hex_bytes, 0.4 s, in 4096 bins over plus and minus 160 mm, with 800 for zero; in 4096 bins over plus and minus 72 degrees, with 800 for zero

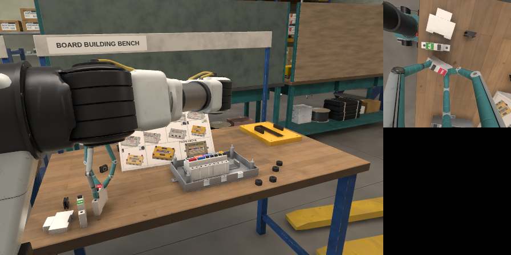R -300 415 722, 0 100 0, 0 0 100, 28, tips 0 -51 201, 5 1 199, -5 1 198. Base. Camera 497, -1 30 95, 100 3 0

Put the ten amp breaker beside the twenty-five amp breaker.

5F09916D0804808BEDD03800800800800800800800800800800800800
